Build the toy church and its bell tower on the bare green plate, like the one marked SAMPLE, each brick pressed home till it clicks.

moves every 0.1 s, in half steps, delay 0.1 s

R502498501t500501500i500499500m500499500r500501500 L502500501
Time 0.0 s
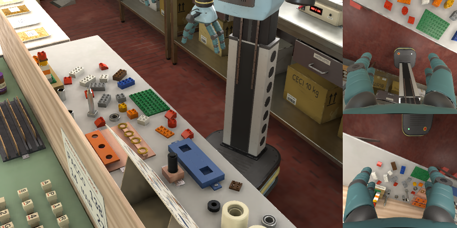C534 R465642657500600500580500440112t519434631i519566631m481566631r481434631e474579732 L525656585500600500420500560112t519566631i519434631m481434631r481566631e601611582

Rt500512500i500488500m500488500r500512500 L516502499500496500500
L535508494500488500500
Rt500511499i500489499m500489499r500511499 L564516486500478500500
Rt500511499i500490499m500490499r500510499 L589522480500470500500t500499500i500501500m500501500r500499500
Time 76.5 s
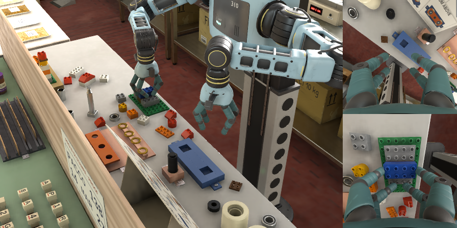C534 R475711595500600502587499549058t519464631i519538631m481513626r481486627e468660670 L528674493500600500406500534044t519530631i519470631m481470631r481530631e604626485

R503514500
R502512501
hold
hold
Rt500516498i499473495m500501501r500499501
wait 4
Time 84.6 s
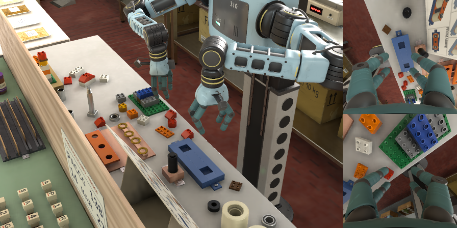C534 R491703583509600499513500599044t518470631i519530631m481530631r481470631e465658657 L525674493500600500404500472044t519530631i519470631m481470631r481530631e601626484

R532504475499432507500 L496500499499464502500
R531506476497432508500 L497498500499466502500
R530510478497434508500 L497498500500466500500
R525514481495442506500 L497498500500466500500
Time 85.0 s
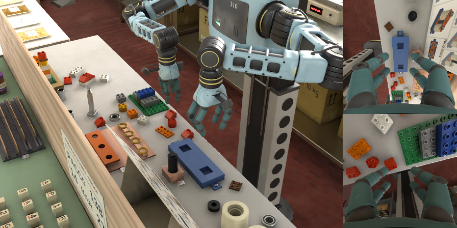C534 R498704578504600502465500594044t518470631i519530631m481530631r481470631e465657646 L524674493500600500414500449044t519530631i519470631m481470631r481530631e600626484

R518516486496450505500 L496498499500466500500
R512518494498464503500 L497498500500470500500
R506518499498476503500 L497498500500478500500
R502514501 L499498502500488500500
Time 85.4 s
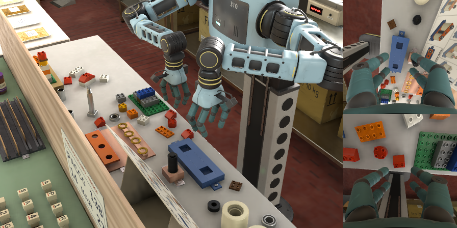C534 R501707575501600501441500581044t518470631i519530631m481530631r481470631e466657643 L523674492500600500425500434044t519530631i519470631m481470631r481530631e599626484

hold
hold
hold
R502512504500498500500 L500500503499498502500
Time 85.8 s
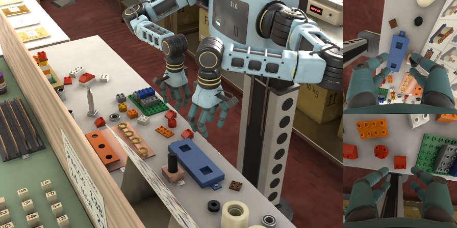C534 R501708575500600500437500578044t518470631i519530631m481530631r481470631e466657643 L523674492500600501429500430044t519530631i519470631m481470631r481530631e599626484

R501524506500496500500 L500500503499496502500
R501534506 L500498503500492500500
R502536504 L500498503498490499500
R500530503 L500498503498490499500
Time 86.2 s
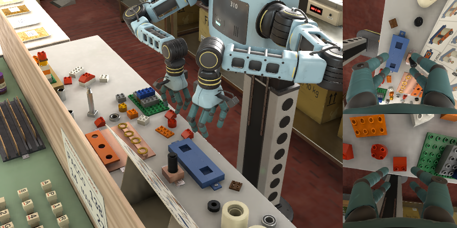C534 R501714575500600500436500577044t518470631i519530631m481530631r481470631e466659644 L523674492500600500432500427044t519530631i519470631m481470631r481530631e599626484

R500522503t500507500i500494500m500494500r500506500 L499498502500490500500
R500514503t500513500i500488500m500488500r500512500 L500498500500490500500
Rt500513500i500488500m500488500r500512500 L500498500500488500500
Rt500506500i500489500m500488500r500511500 L500498503500488500500
